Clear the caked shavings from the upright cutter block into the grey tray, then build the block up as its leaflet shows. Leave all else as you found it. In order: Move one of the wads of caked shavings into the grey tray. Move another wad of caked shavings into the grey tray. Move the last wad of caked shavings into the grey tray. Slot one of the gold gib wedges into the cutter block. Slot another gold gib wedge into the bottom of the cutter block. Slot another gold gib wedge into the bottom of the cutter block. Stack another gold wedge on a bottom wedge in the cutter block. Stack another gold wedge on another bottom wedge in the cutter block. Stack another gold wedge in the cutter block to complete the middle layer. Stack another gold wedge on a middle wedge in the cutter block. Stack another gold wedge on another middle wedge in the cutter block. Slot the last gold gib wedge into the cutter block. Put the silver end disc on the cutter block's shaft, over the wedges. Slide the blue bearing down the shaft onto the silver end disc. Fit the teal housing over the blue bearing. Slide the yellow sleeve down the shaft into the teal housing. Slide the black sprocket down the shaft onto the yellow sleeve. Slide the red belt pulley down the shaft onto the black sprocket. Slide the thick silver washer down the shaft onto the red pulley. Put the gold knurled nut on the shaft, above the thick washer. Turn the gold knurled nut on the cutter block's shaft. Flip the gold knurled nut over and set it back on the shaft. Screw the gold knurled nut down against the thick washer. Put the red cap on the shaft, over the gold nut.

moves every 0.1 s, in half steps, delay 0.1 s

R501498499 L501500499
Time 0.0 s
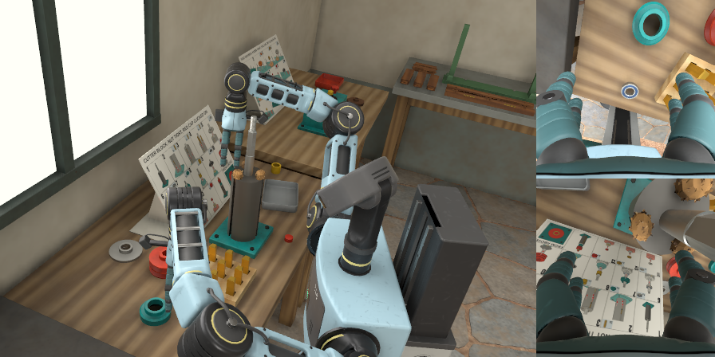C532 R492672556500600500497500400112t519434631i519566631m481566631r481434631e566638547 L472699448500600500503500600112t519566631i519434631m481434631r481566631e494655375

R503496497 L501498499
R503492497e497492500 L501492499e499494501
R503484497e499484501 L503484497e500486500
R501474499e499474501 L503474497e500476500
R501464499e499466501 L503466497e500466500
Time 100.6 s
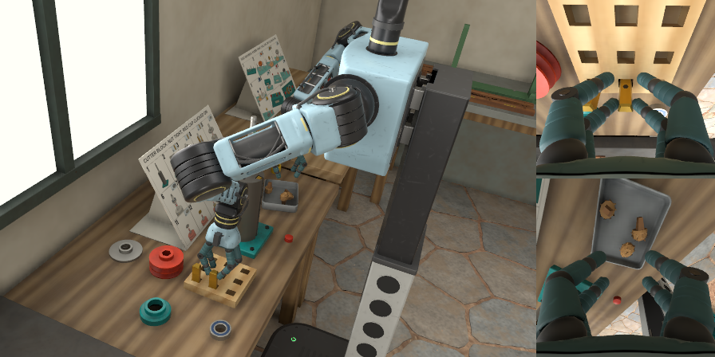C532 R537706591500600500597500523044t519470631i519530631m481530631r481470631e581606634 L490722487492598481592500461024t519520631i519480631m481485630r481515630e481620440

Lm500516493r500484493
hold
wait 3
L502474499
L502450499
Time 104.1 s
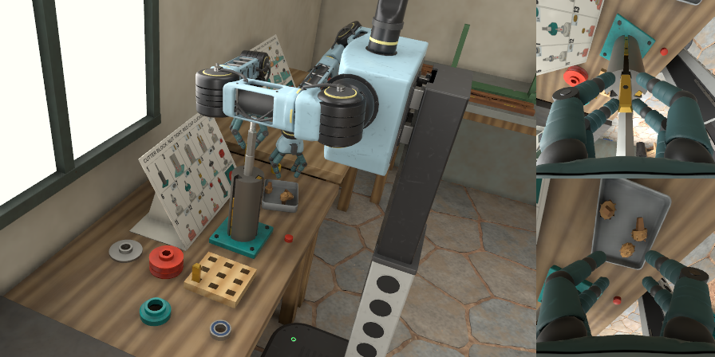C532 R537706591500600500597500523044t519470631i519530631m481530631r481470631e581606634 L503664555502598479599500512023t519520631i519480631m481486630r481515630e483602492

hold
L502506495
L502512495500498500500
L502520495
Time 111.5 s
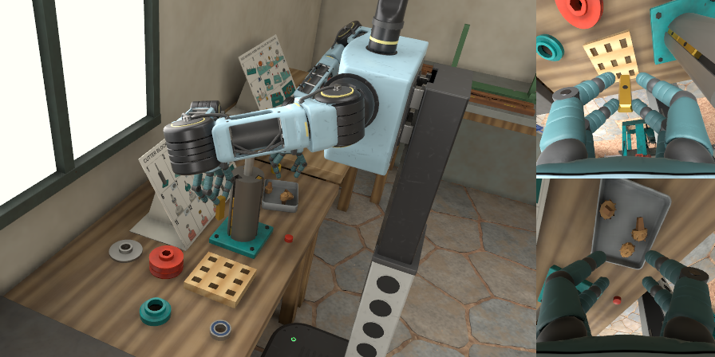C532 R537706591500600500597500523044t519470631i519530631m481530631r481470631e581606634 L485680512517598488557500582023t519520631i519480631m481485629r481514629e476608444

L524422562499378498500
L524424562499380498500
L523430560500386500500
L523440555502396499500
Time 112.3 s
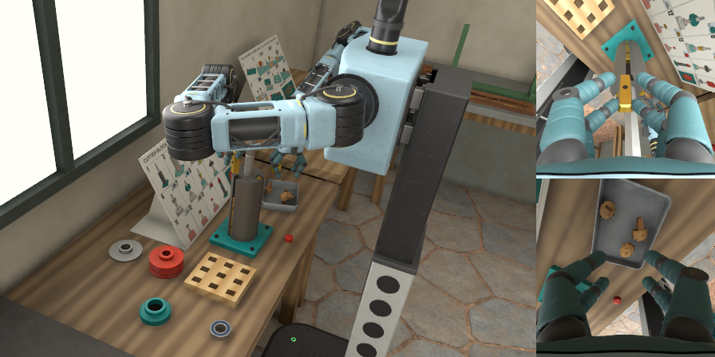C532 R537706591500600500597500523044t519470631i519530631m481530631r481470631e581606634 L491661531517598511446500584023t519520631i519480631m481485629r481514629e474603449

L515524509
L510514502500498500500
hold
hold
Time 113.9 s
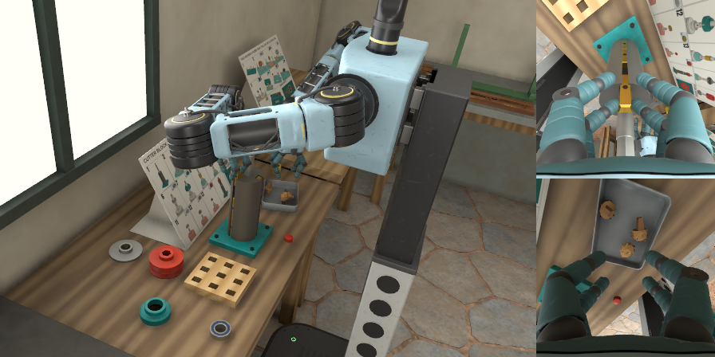C532 R537706591500600500597500523044t519470631i519530631m481530631r481470631e581606634 L494675534516598514440499580023t519520631i519480631m481485629r481514629e475609451

hold
hold
hold
hold
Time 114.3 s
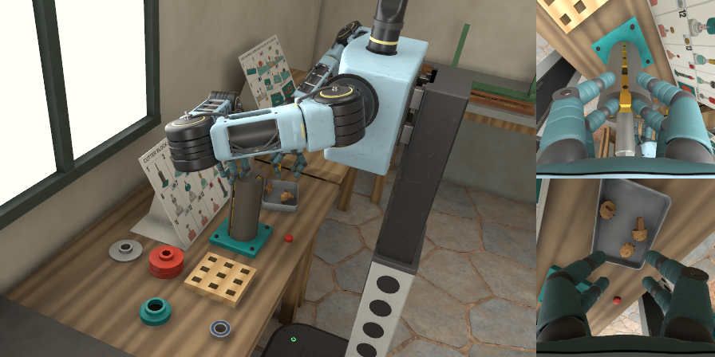C532 R537706591500600500597500523044t519470631i519530631m481530631r481470631e581606634 L494678534516598514440498580023t519520631i519480631m481485629r481514629e476611451

Rt500497500i500503500m500503500r500497500 Lm500512495r500488495
L502500499m500504499r500496499
Lt500501500i500499500m500499500r500501500
Lt500504500i500496500m500497500r500503500
Lt500506500i500494500m500495500r500505500
L503498497t500513500i500486500m500483501r500517501
Le498492501
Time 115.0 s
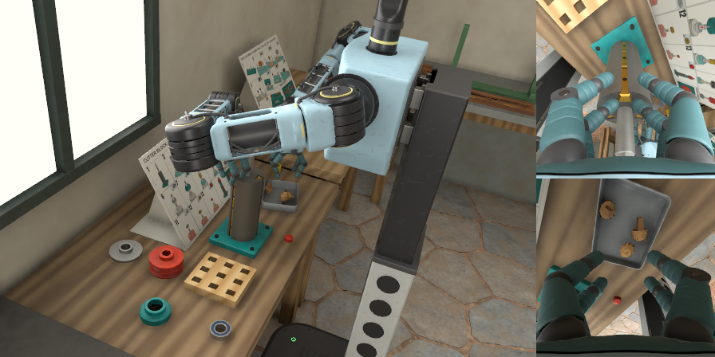C532 R537706591500600500597500523049t519467631i519533631m481532631r481468631e581606634 L494678534516598514440498580029t519523631i519478631m481483630r481517630e476611451

Lt500508500r500513501
Lr500507500
Lm500497500
R501498502498502501500 L499496498r500502500
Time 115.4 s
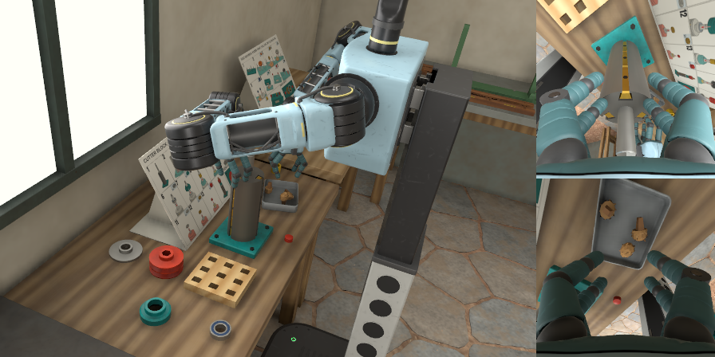C532 R537706591500600500597500523049t519467631i519533631m481532631r481468631e581606634 L494678534516598514440499580051t519533631i519466631m481468631r481532631e476610451

R502492514494520500500 L493478494
R501484532487542499500 L486462488502498499500
R502476551478568500500 L471460484503494497500
R501468565472588501500 L457472479506486493500
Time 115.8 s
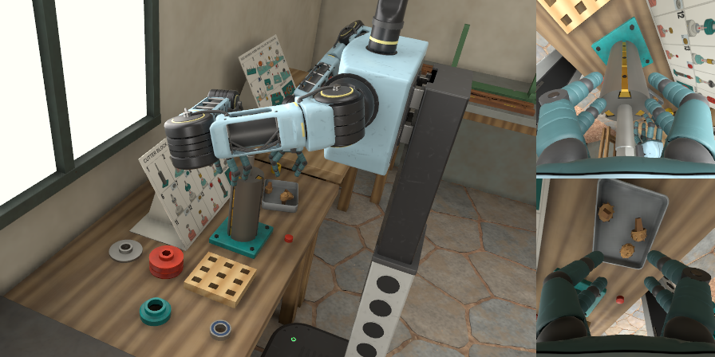C532 R537706593500600497599500514049t519467631i519533631m481532631r481468631e584605634 L493676533516598514440498580052t519534631i519466631m481467631r481534631e475609450

R503464575467600505500 L430492473508476488500
R503462579467606510500 L405506466513466484500
R504462581469608515500 L387518459516458482500
R503462579472608521500 L375524457521454483500
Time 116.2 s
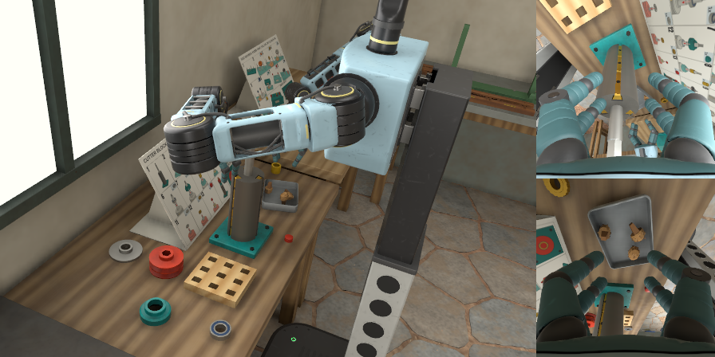C532 R537701603493598482593500464049t519467631i519533631m481532631r481468631e599601634 L484673530519596520431499573052t519534631i519466631m481467631r481534631e476608443

R505464578475608524500 L370526455523452484500
R506464580479608528500e592482461 L370528455526452485500
R506464580483608531500e587486459 L369528453527452486500
R505462578488608533500e581494455 L369530453527450486500
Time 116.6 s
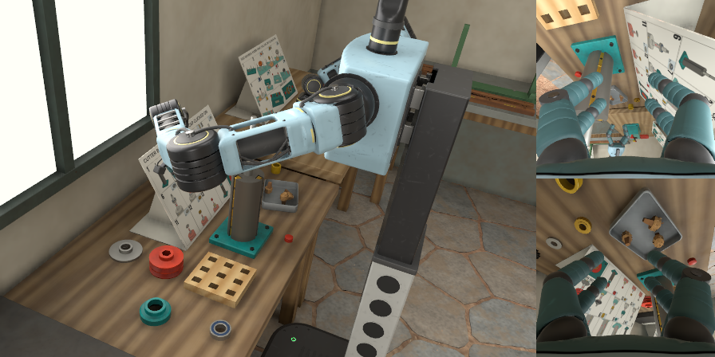C532 R537695616469593479557500418049t519467631i519533631m481533631r481467631e615597629 L464677524522591536415500553052t519534631i519466631m481467631r481534631e480611434

R506462576492608534500 L370530455528450488500
R504464572497608534500 L370528455527450491500
R505464568501604534500e559526454 L374528458528452495500
R500466561506598534500e550544455 L383526460527454497500
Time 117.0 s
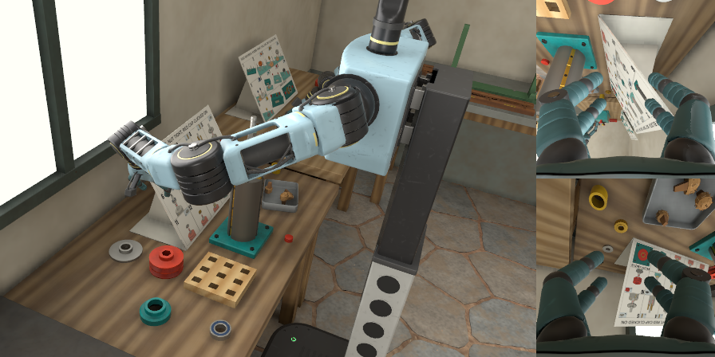C532 R537690628449586497508501400050t519467631i519533631m481533631r481467631e628597622 L446680519518584552405501532052t519534631i519466631m481467631r481534631e482615432

R498470551508582529500e535544466 L406524468522462500500
R497476538508562523500e520540476 L429518476515472500500
R498484525506538515500e508526488 L457510486509482501500
L480504493
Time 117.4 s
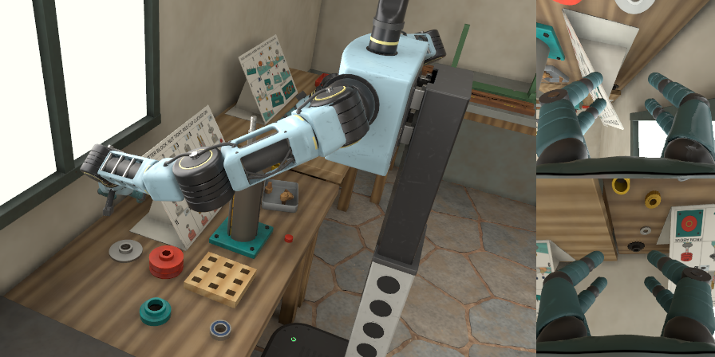C532 R537684639442576530455500411050t519467631i519533631m481533631r481467631e634603616 L426685512506575566400501508052t519534631i519466631m481467631r481534631e483619434

hold
hold
hold
L502500499
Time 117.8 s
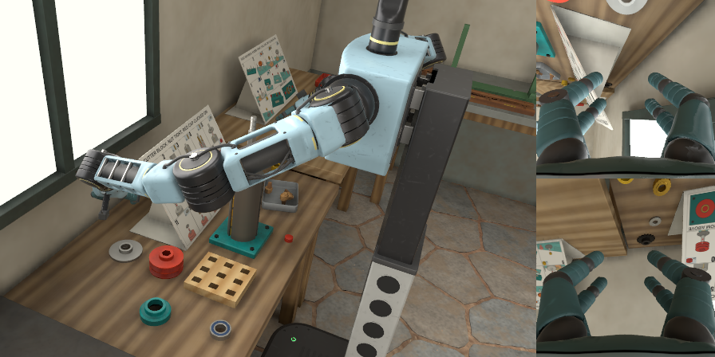C532 R537683641442573536448500415050t519467631i519533631m481533631r481467631e635604615 L423685512503573568400500504052t519534631i519466631m481467631r481534631e483620434

hold
R502504499e498508501 L502506499e499506503
R502516499e498518501 L502518499e499518503
R502534499e498536501 L502534499e499534503
R502550499e497548503 L502550499e499548503
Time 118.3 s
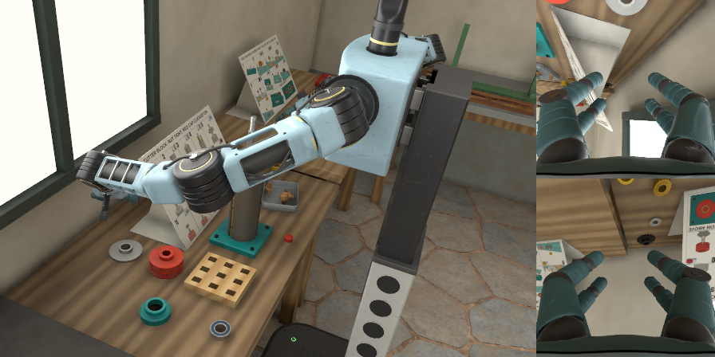C532 R537684641442573536448500415050t519467631i519533631m481533631r481467631e635605615 L423686512503573568400500504052t519534631i519466631m481467631r481534631e483621435

R501564497e495560504 L502564499e500560504
R501568497e495564504 L502568499e500564506
R501564497e495562504 L502564499e500562504
R502560499e497560503 L502560499e499560503
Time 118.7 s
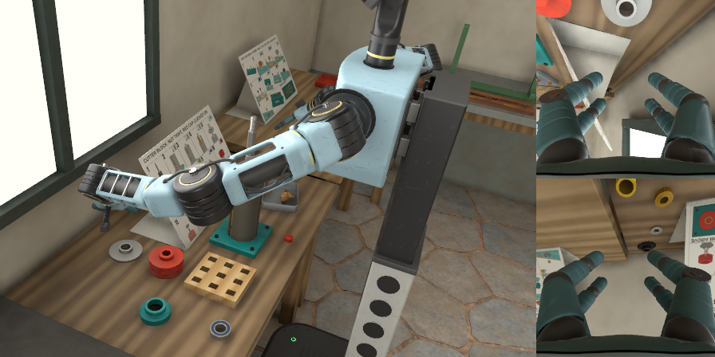C532 R537693641442573536447500415050t519467631i519533631m481533631r481467631e635614616 L423696512503573568400500504052t519534631i519466631m481467631r481534631e483629435

R502560499e497560503 L501560497e499562503
R502558499e498562501 L501558497e501562502
R501558497e498560501 L502556499e501560502
R501554497e498556501 L502554499e501556502
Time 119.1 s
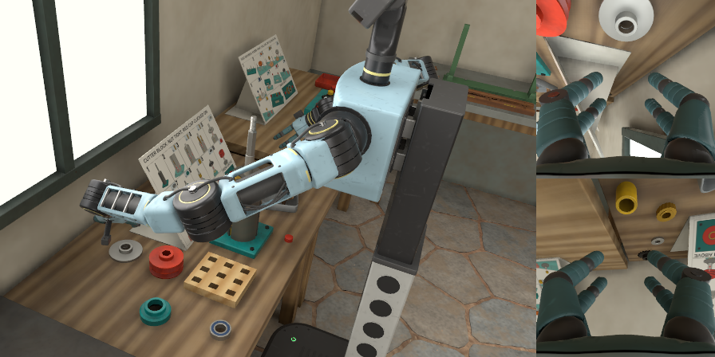C532 R537703641442573536448500415050t519467631i519533631m481533631r481467631e634623616 L423705512503573568400500504052t519534631i519466631m481467631r481534631e483639435

R502552499e498554501 L502552499e498554501
R502554499e499556503 L502556499e499556503
R502554499e498558501 L502556499e500556500
R501552497e498558501 L502554499e500558500
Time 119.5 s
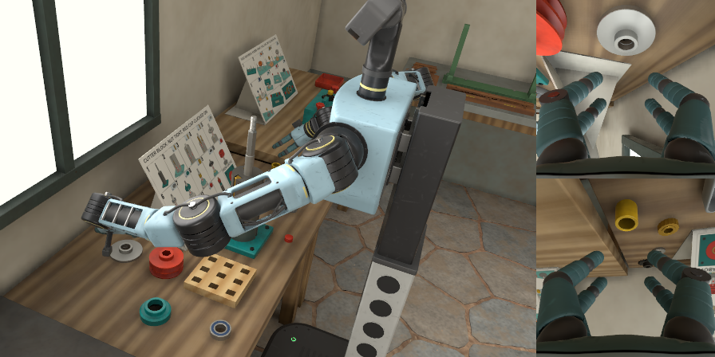C532 R537712641442573536448500415050t519467631i519533631m481533631r481467631e635632616 L423714512503573568400500504052t519534631i519466631m481467631r481534631e483648435

R501544497e502554499 L501544497e500554496
R501532497e502542499 L501530497e498540496
R502518499e500524500
hold
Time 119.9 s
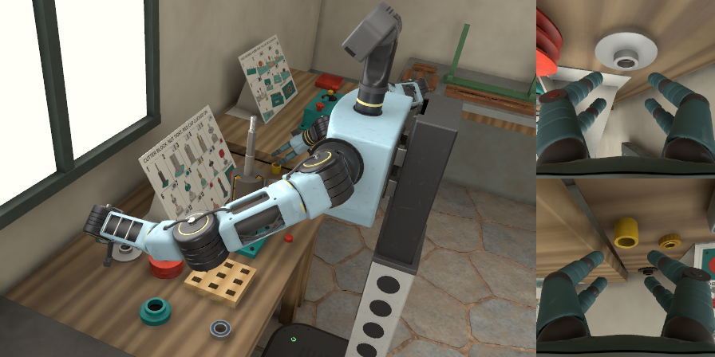C532 R537720640442573536448500415050t519467631i519533631m481533631r481467631e635641615 L423722512503573568400500504052t519534631i519466631m481467631r481534631e483656435

L502502499
hold
hold
hold
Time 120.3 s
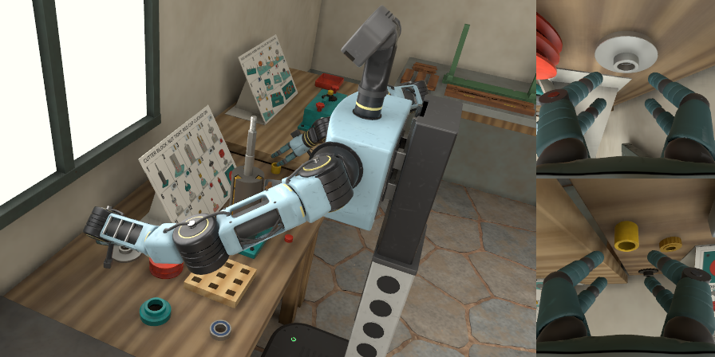C532 R537721641442573536448500415050t519467631i519533631m481533631r481467631e635642615 L424723512503573568400500504052t519534631i519466631m481467631r481534631e482657434

L503516516
L502532532502498499500
L503542538
L501542532
